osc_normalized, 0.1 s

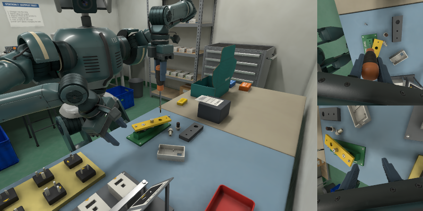R 372 -141 90, 3 49 -87, 36 -81 -45, 56. L 351 92 224, 0 -1 -100, 94 -34 0, 29. Base. Camera 775 -405 413, -59 68 -43, 76 65 -1

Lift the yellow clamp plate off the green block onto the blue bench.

[0.000, 0.000, 0.000, 0.000, 0.000, 0.000, -0.01, 0.000, 0.000, 0.031, 0.000, 0.000, 0.000, 1.00, 0.000, 0.000, 0.000]
